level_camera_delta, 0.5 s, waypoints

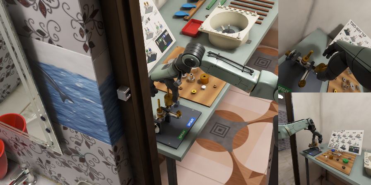R -35 1244 1294, 0 100 0, -84 0 53, 72, tips 18 9 149, 31 100 150, 8 100 150, -13 49 80. Camera 1347, -7 68 73, 99 10 0

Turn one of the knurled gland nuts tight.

R474500491500500500498t502502500i500500500m500500500r500500500
